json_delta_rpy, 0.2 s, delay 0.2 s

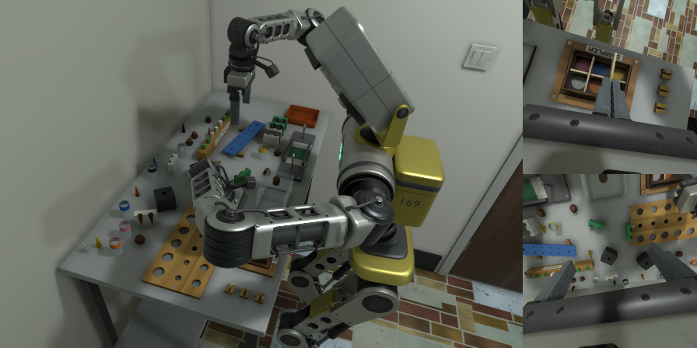R 396 -80 313, 0 0 -100, 0 100 0, 110. L 303 147 84, -59 1 -81, 2 100 0, 2. Base. Camera 179 792 833, 13 -76 -64, -97 -22 6

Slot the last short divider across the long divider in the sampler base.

{"left": {"grip": 0.00}}
